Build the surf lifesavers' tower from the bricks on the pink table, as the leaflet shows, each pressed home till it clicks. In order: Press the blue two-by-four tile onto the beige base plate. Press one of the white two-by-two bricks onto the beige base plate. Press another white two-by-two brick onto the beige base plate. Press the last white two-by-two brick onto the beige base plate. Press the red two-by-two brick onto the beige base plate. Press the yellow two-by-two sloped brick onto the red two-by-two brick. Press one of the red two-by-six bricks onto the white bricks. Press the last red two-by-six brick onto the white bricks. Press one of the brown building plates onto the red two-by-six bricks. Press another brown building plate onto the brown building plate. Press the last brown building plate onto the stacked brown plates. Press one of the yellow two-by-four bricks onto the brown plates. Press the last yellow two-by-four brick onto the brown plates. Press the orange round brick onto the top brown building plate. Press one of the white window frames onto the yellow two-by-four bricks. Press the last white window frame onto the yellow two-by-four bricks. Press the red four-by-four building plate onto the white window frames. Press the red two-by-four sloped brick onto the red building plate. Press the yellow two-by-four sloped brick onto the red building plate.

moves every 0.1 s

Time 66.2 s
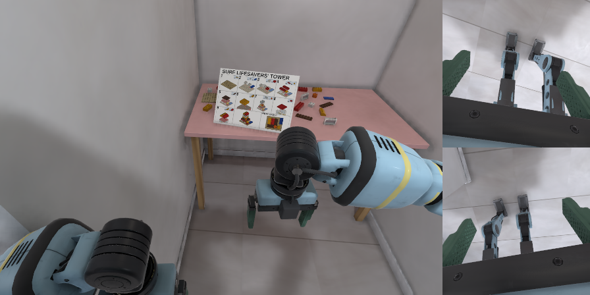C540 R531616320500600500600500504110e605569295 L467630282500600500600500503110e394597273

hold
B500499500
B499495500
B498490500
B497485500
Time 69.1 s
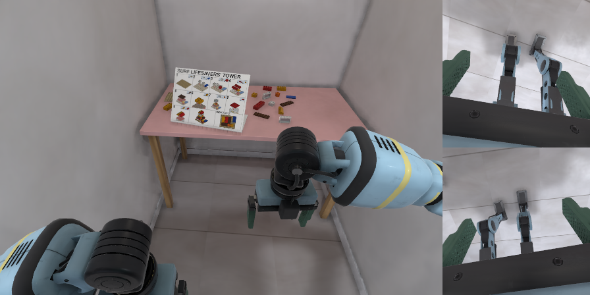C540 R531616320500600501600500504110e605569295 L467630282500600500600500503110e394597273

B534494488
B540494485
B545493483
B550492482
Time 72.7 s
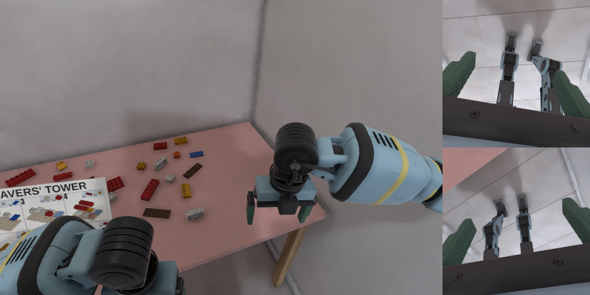C540 R531615322500600500600500504110e604568295 L467632285500600500600500504091e393595274

R496481534 L500521531500496500500e498488508
R495476542 L500523535500495500500e502496504
R495475546 L500524533500496500500e505502502
R495473547 L500518525500497499500
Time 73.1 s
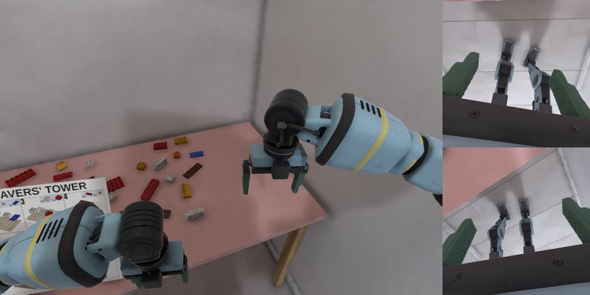C540 R529605339500600500600500504110e596562301 L467641298500600499599500510090e393592277

R494473547500500500500 L500512516
R494473547 L500505508501499500500
R495473547
R495475544
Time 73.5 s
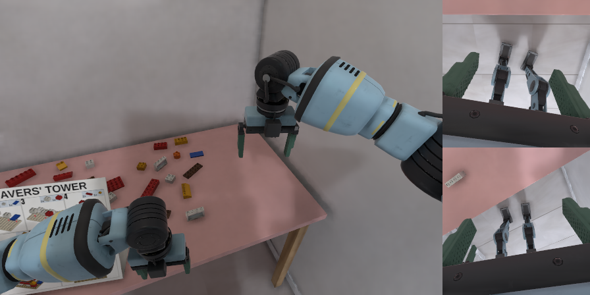C540 R527593359499600499600501504110e581553306 L467645303500600500599500512090e394593277

R495479538
R497484529
R498490519
R500496509
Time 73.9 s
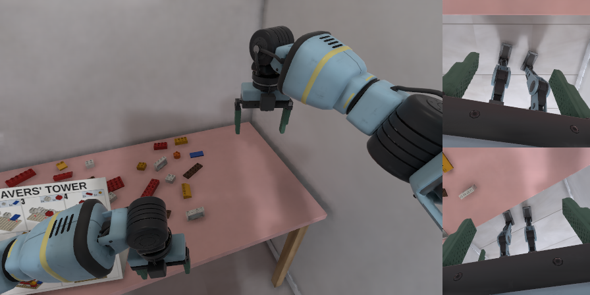C540 R525586372499600499600501504110e567546308 L467645303500600500599500512090e394593277

R500499503
hold
hold
hold
hold
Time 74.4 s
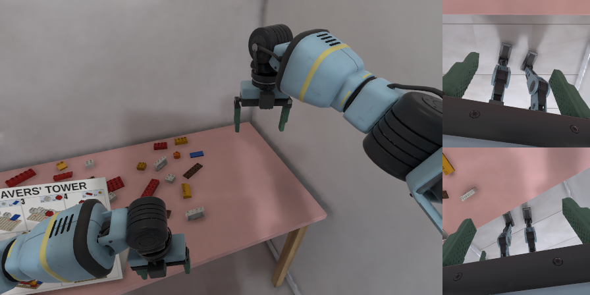C540 R525586372500600500600500504110e566545308 L467645303500600500599500512090e394593277

R500506500499500500500 L501504499499500500500e501510498
R500518501498500500500e504513506 L501514498498500500500e504530493
R500528501e511522511 L500524497e507548490
R500525501e515524512 L499525499e507553490
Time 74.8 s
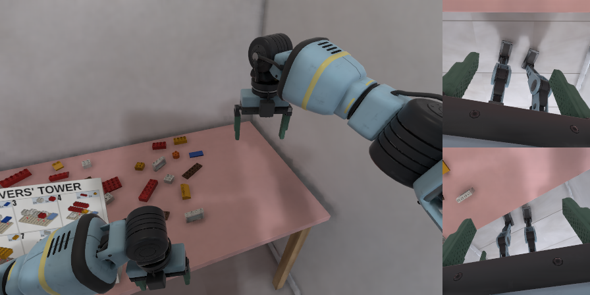C540 R525590367500600498600500504110e568545305 L468647296500600497599500512090e396599269

R500516500e515521510 L500519501e509549492
R500507499501500500500e512516508 L500512502502500500500e511544494
R500498499502500500500 L500503503e511531493
R500495500 L500498503e508514495
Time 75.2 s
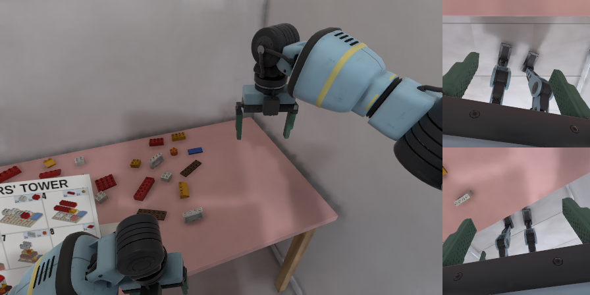C540 R525583361500600500600500504110e574544303 L468641292501600499599499512090e400609260

R500495500 Le504502497
R500503500
hold
hold
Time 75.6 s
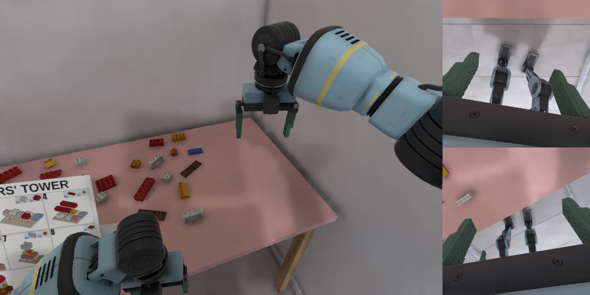C540 R525583362500600500600500504110e574543303 L468642292500600499599500512090e401610260

Le493491507
L500500500501500500500e487480515
Le484473519
L500500500e486471520
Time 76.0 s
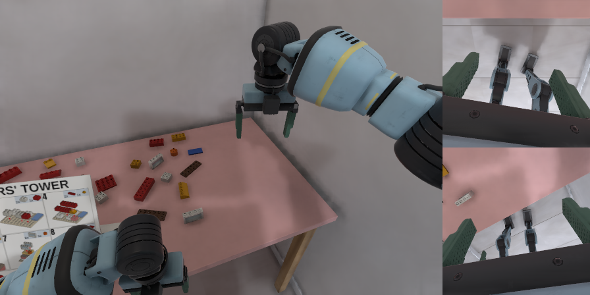C540 R525583362500600500600500504110e574543303 L468642292500600500599500512090e397603265

Le488470520
Le490470519
Le492470518
Le495469517
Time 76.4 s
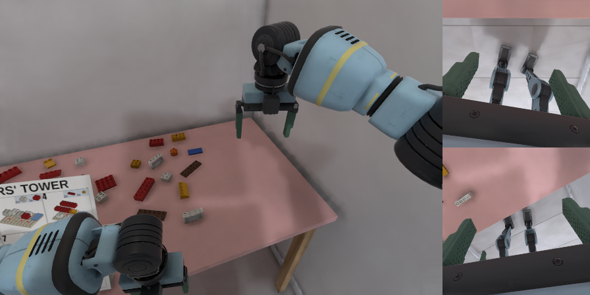C540 R525583362500600500600500504110e574543303 L468642292500600500599500512090e393590273

Le496468517
Le499468517
L501500500e501469516
Le503468515
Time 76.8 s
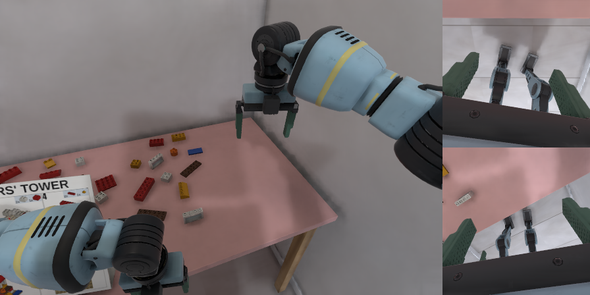C540 R525583362500600500600500504110e574543303 L468642292500600500599500512090e392576280

Le504467514
Le506467514
Le508466514
Le511466513
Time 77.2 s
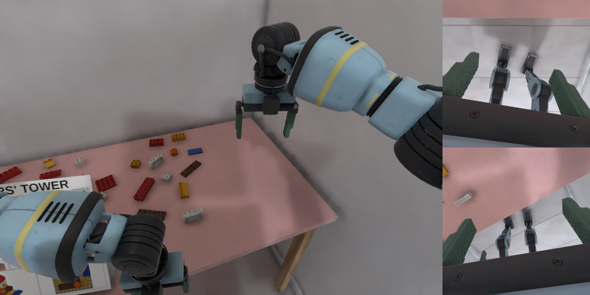C540 R525583362500600500600500504110e574543303 L468642292500600500599500512090e395562286

L501499500e513465512
Le516465511
Le518465510
Le515473507
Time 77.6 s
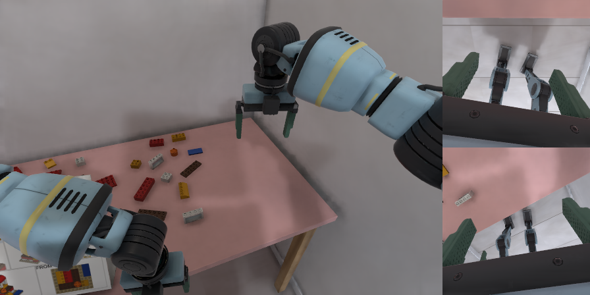C540 R525583362500600500600500504110e574544303 L468642292500600500599500512090e401548291

hold
hold
hold
hold
hold
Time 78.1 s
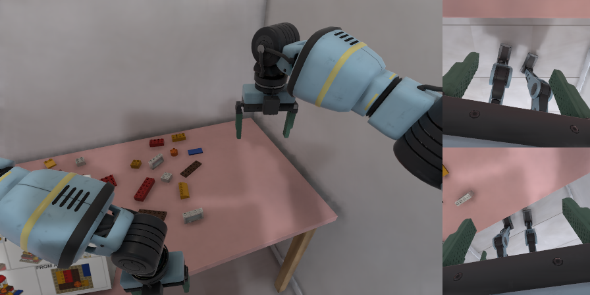C540 R525583362500600500600500504110e574544303 L468642292500600500599500512090e403545292

B503500500
B512501500
B523502500
B535502500
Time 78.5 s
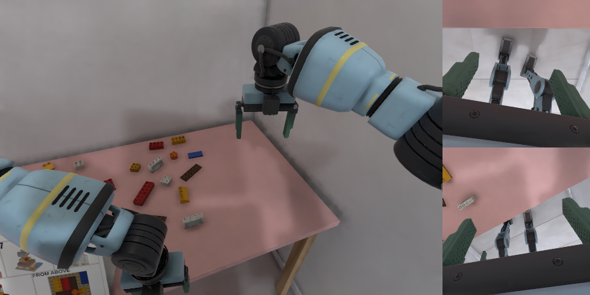C539 R525583362500600501600500504110e574544304 L468642293500600500599500512090e403545293

B545502500
B553503500
B559503499
B564504499
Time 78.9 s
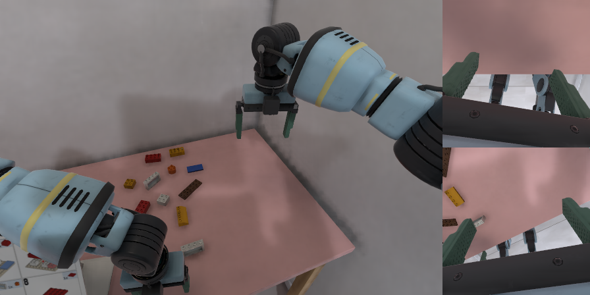C540 R525583362500600500600500504110e574544300 L468642292500600500599500512090e403545289

B567504500
B568504500
B566503500
B562503499
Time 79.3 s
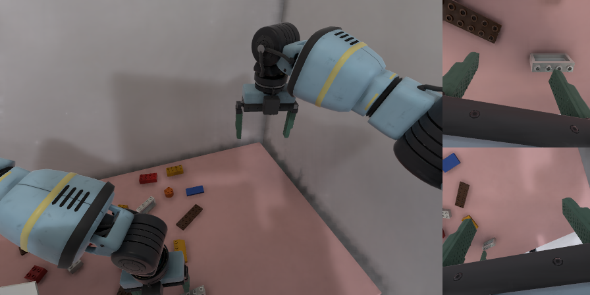C540 R525584362500600500600500504110e574543302 L468642292500600500599500512090e403544291

B556503499
B549503500
B541503500
B532502500
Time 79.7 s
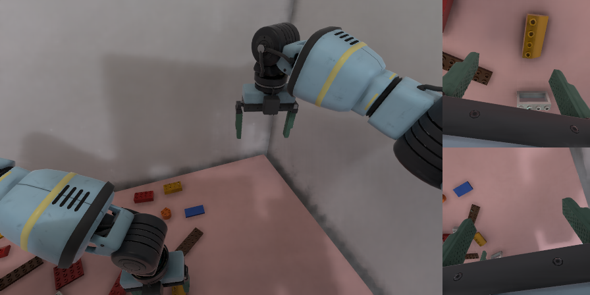C540 R525584362500600500600500504110e574543301 L468642292500600500599500512090e403544289

B521501500
B509500500
hold
hold
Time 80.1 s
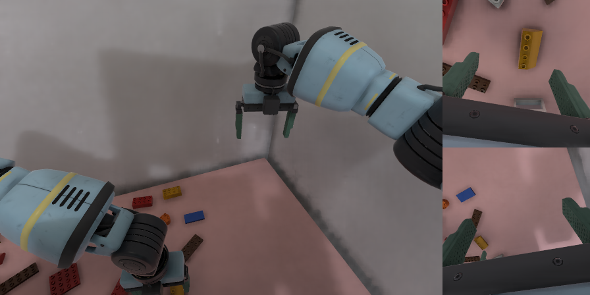C540 R525583362500600500600500504110e573544303 L468642292500600500599500512090e403545292

hold
hold
hold
hold
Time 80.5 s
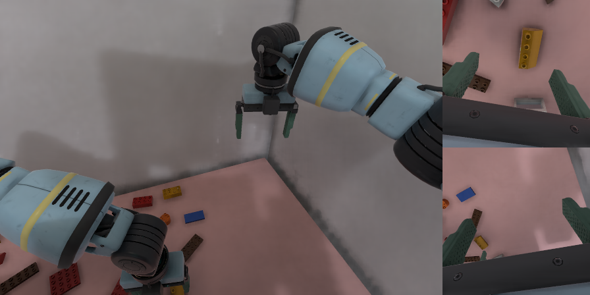C540 R525584362500600500600500504110e574544303 L468642292500600500599500512090e403545292

hold
L501501506
L503502515500499500500
L505503528500497500500
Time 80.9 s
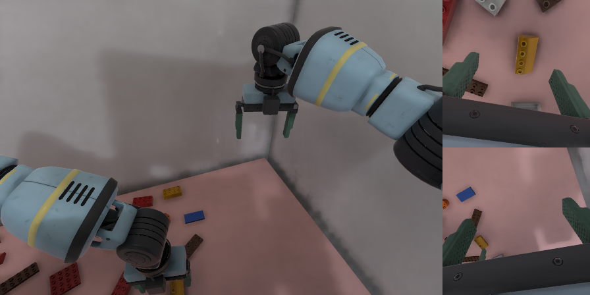C540 R525583362500600500600500504110e574544303 L468643295500600500599500513090e404545292

L506504538500497500500
L508506547500496500500e515505506
L509506552500496500500e519507507
L509506553500496500500e520511507
